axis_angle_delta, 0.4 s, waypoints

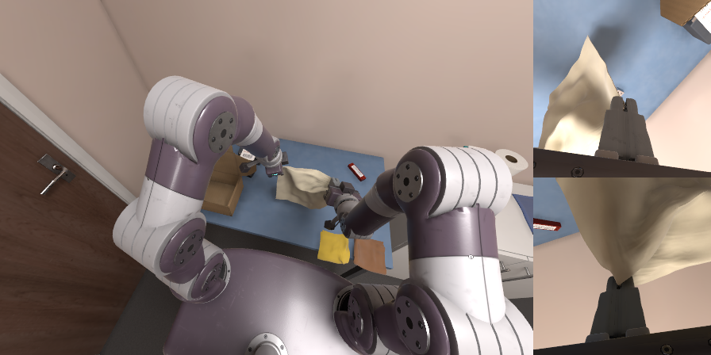R 439 -117 1087, 86 17 -48, -9 98 18, 2. L 448 86 1094, 42 -10 -90, 86 36 36, 2. Base. Camera 11 17 1675, 55 14 -82, 24 -97 0

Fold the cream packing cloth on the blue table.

right position: 0.0 0.0 0.0; rotation: 0.81 0.55 0.22 0.3; gripper: 0.3
left position: 0.1 0.0 0.0; rotation: -0.16 0.98 0.09 0.5
base: 0.0 0.0 0.0
